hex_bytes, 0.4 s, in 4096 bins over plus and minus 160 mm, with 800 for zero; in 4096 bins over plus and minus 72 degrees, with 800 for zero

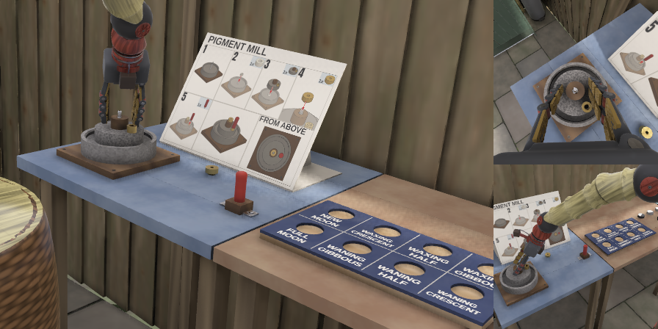R -250 440 1535, -15 86 50, 96 0 28, 56. Base. Camera 545, 3 33 94, 100 -8 0

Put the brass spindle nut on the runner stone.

7FD7FC7F580080080092F800800800
